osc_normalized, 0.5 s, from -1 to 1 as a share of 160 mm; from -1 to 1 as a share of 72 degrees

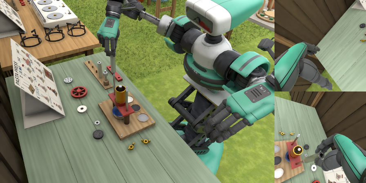R 510 -154 1112, 2 0 -100, 71 71 1, 12, tips 15 32 124, 25 58 125, 5 60 125, -10 43 56, -22 42 51. L 459 398 1185, 0 0 -100, -95 30 0, 96, tips 15 12 123, 21 -106 124, 4 -106 125, -13 -107 122, -28 -104 102. Base. Camera 836 561 1592, -40 -63 -67, -86 51 3

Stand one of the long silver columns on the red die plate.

[-0.003, 0.000, -0.030, 0.000, 0.000, 0.000, 1.00, 0.000, 0.000, 0.000, 0.000, 0.000, 0.000, -0.002, -0.006, -0.003, 0.000, 0.000, 0.000, 0.000, 0.000, 0.000, 0.000, 0.000, 0.000, 0.000, 0.000, 0.000, -1.00, 0.000, 0.000, 0.000, 0.000, 0.000, 0.000, 0.000, 0.000, 0.000, 0.000, 0.000, 0.000, 0.000, 0.000, 0.000, 0.000, 0.000, 0.000]
